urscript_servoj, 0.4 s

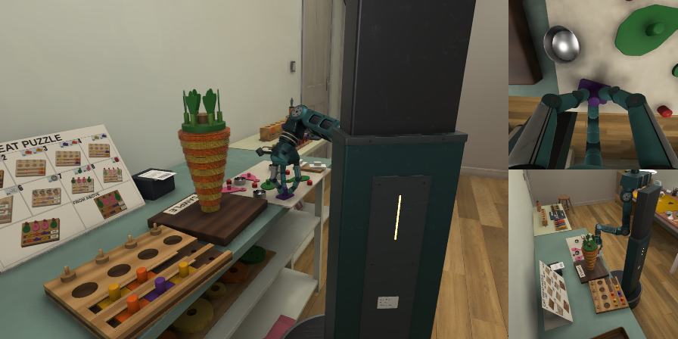R joints -36 -11 112 40 -97 99, 227 195 798, 0 0 -100, 55 -84 0, 17, tips 0 -16 153, 16 9 153, -14 8 153. Torso joints 720. Base. Camera -764 286 1185, 95 1 -30, 0 -100 -3
servoj([-0.6328, -0.1991, 1.9627, 0.7030, -1.6860, 1.7361])
rq_move(225)
set_thumb([0.000, -0.016, 0.153])
set_index([0.016, 0.009, 0.153])
set_middle([-0.014, 0.008, 0.153])
set_torso([0.720])
set_base([0.000, 0.000, 0.0000])

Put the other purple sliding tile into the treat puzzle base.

servoj([-0.6344, -0.1986, 2.0006, 0.7061, -1.7141, 1.7619])
rq_move(254)
set_thumb([0.000, -0.004, 0.147])
set_index([0.002, 0.000, 0.145])
set_middle([0.002, -0.001, 0.144])
set_base([0.000, 0.000, -0.0003])
